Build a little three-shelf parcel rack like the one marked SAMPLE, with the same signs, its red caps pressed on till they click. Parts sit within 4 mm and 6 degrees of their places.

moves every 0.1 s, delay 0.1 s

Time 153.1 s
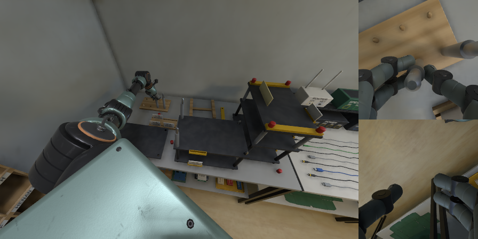C551 R588682216517598498439512578036t500473645i512526647m488526647e535616150 L457655433516594531581506441007t500513643i512489645m488488645e437595336 E540550

Lt500474485i500521490m500523489
Lt500476487i500520491m500522490
Lt500477488i500519492m500521491
Lt500478488i500518492m500520491
Lt500479489i500517492m500519491
L501497499t500480490m500518492
Li500516493
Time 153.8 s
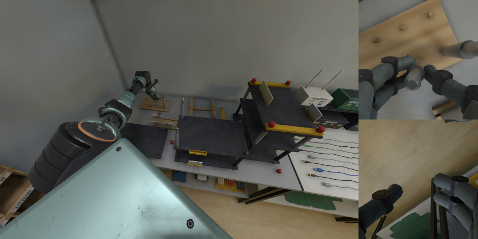C551 R588682216517598498439512578036t500473645i512526647m488526647e535616150 L457655433516594531581506441008t500513644i512488646m488488646e437595336 E540550

Lt500481490i500515493m500517492
L500498498t500481491m500517493
Lt500482491m500516493
L500491498
L500479499i500514494
L500466502501501500500t500482492
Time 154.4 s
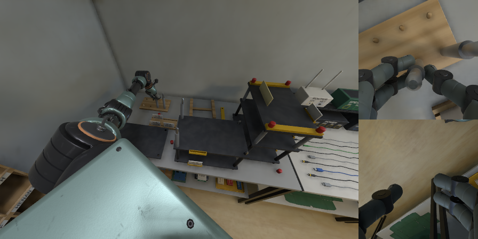C551 R588682215517598498439512578036t500473645i512526647m488526647e535616150 L457653433516594531581506441008t500513644i512488646m488488646e436594336 E540550

L501457507503502500500
L510456514506504501500
L525459521509506501500
L542465520509509501500t500483492i500513494m500515494
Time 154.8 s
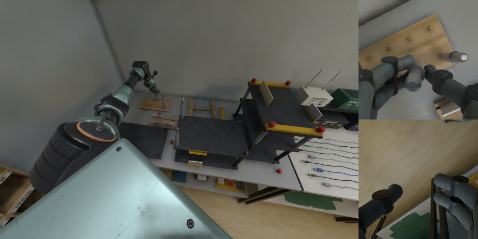C551 R588682216517598498439512578036t500473645i512526647m488526647e535616150 L460637438516592536578510438008t500513644i512488646m488488646e438589339 E540550

L554476508506510500500t500484492m500514494
L560485494502511500500i500512495
L561491482498512501500t500485493
L557494475496513501500
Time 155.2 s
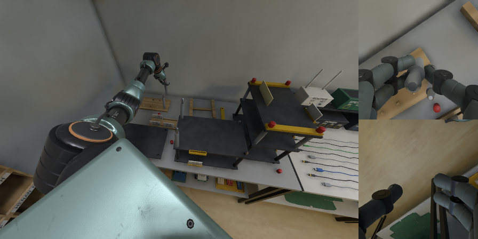C551 R588682215517598498439512578036t500473645i512526647m488526647e535616150 L482628440522590539568515428008t500513644i512488646m488488646e451590341 E540550

L557495471495513501500
L556496469495513502500
L554496469495512502500
L545496473496510502500
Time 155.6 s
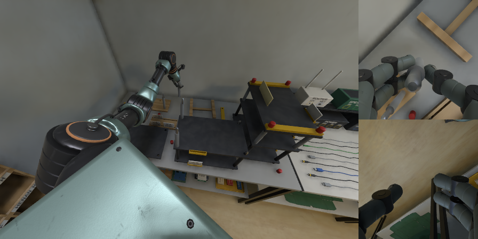C551 R588682215517598498439512578036t500473645i512526647m488526647e535616150 L506627428525593528553511416008t500513644i512488646m488488646e464593340 E540550

L533496480497507501500
L519497487498504500500
L506498494499502500500
hold
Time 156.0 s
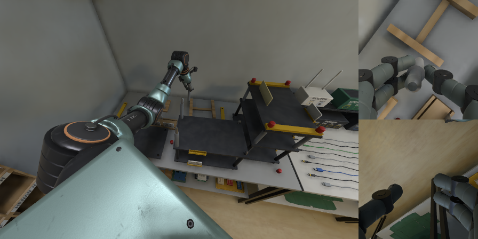C551 R587682216517599498439512578036t500473645i512526647m488526647e534616150 L518626421526594522545508411008t500513644i512488646m488488646e470594339 E540550

hold
hold
L500498499
R500499499
R500494499e500496501 L500494499e501494501
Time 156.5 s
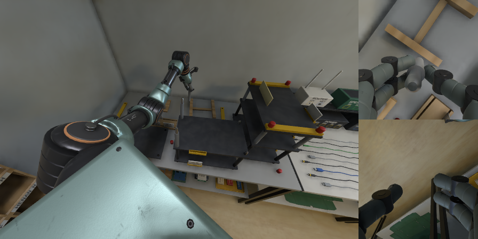C551 R587682215517599498439512578036t500473645i512526647m488526647e535616150 L518626421527594522545508411008t500513644i512488646m488488646e470593339 E540550

R500486499e500488501 L500486499e501486500
R500479499e500481501 L500477499e501478501
R499474499e501478500 L499472498e501476501
R499472499e502478499 L499471498e501475501
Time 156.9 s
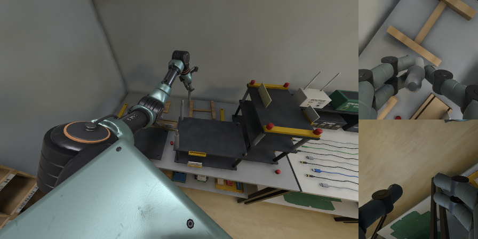C551 R588681215517598498439512578036t500473645i512526647m488526647e535615150 L518625421527594522545508411008t500513644i512488646m488488646e471592339 E540550

R500476499e501479500 L499475499e501477501
R500479499e500480501 L500478499e501478500
R500483499e499480502 L500482499e501479500
R500490499e498485503 L500489499m500513495e501485499
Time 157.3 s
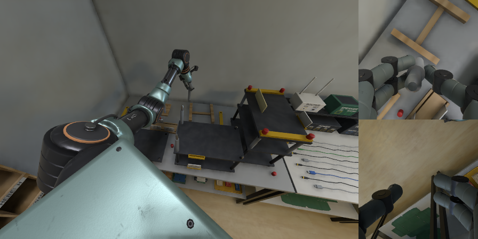C551 R587680216517599498439512578036t500473645i512526647m488526647e535615150 L518624421527594522545508411008t500513644i512488646m488488646e471592339 E540550

hold
hold
hold
hold
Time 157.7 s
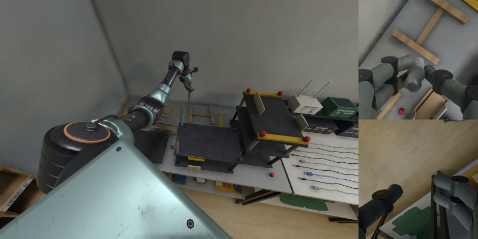C551 R588682216517598498439512578036t500473645i512526647m488526647e535616150 L518626421527594522545508411008t500513644i512488646m488488646e471593339 E540550

L511496491499502500500i500511495
L523494483498505501500
L538493473498509502500
L547491466497511502500
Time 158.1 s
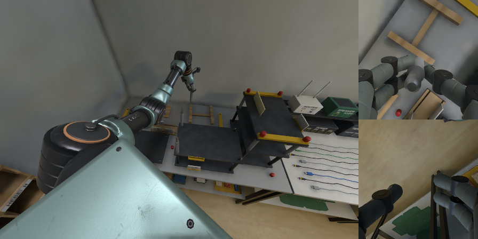C551 R588682215517598498439512578036t500473645i512526647m488526647e535616150 L525625417527595519540507409008t500513644i512488646m488487646e477594338 E540550

L553490461497512502500
L552490460497512502500
L551491458497513501500
L549491458498512501500
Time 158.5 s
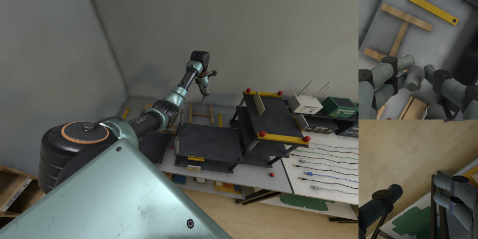C551 R587682216517599498439512578036t500473645i512526647m488526647e534616150 L546622402526596510524504403008t500513644i512488646m488487646e491593332 E540550

L547493455499512500500
L545494453499511500500
L543497451500511499500
L542498449501511498500
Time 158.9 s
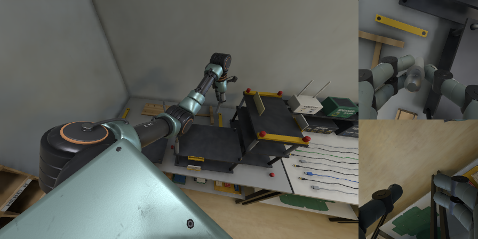C551 R587682216517599498439512578036t500473645i512526647m488526647e534616150 L566620383527596504507502400008t500513644i512488646m488487646e504594322 E540550

L537502449502510496500
L531503452502509495500
L523504460501508495500
L515502473501505497500
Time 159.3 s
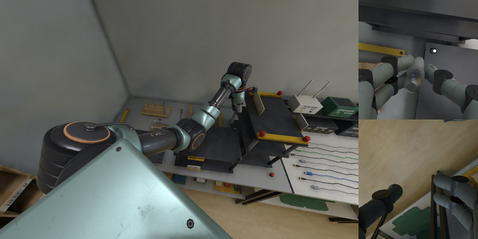C551 R587682216517599498439512578036t500473645i512526647m488526647e534616150 L581621363533594502493505400008t500513644i512488646m488487646e512599309 E540550

L506502486500503498500
L501500496
hold
hold
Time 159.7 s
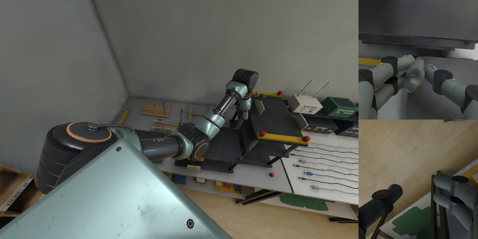C551 R587682216517599498439512578036t500473645i512526647m488526647e534616150 L585622358535594501489505401008t500513644i512488646m488487646e513600306 E540550

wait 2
L498499499
L497499500
hold
L498499500
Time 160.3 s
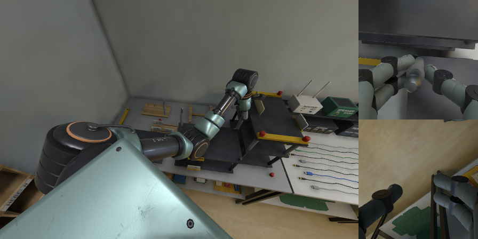C551 R587682216517599498439512578036t500473645i512526647m488526647e534616150 L584622358535594501489505401008t500513644i512488646m488487646e512600306 E540550

hold
hold
L499502500501500503500
L499505501502500506500
L499507501
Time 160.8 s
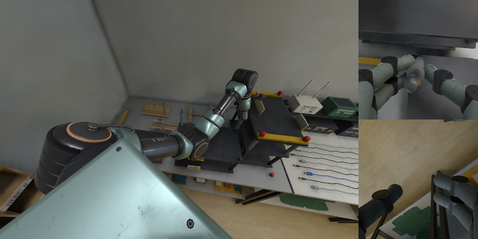C551 R587682216517599498439512578036t500473645i512526647m488526647e535616150 L584623358532595502489506401008t500513644i512488646m488487646e513599306 E540550

L499508500
L498510500
L498509500
L498510500
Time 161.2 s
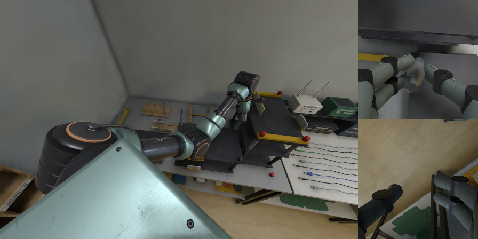C551 R587682216517599498439512578036t500473645i512526647m488526647e534616150 L584627358530595503489506401008t500513644i512488646m488487646e513600305 E540550

L499510499
L499506499
hold
hold
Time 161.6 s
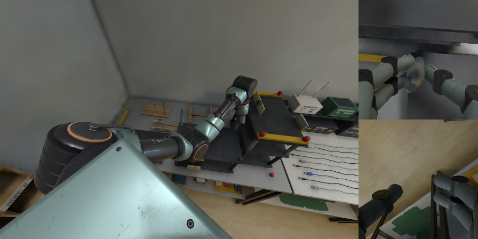C551 R587682216517599498439512578036t500473645i512526647m488526647e534616150 L584631358530595503489506401008t500513644i512488646m488487646e512601305 E540550

Lt500489495i500509497m500510496
Lt500496499i500503499m500504499
Lt500501500i500499500m500499500
L499500499t500502500i500498500m500498500
Lt500503500i500497500m500497500
